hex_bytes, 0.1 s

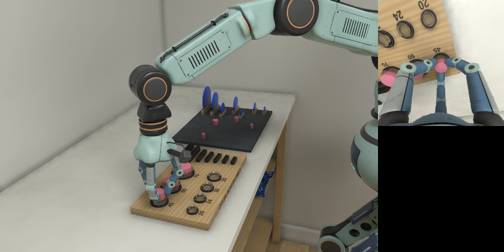R -87 453 723, 0 100 0, -95 0 -31, 22, tips 0 -18 147, 16 10 147, -17 10 147. Base. Camera 504, -2 38 93, 100 4 0

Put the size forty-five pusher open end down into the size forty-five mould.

80380480F800800800F2C8008008008008008007F3807806800800800
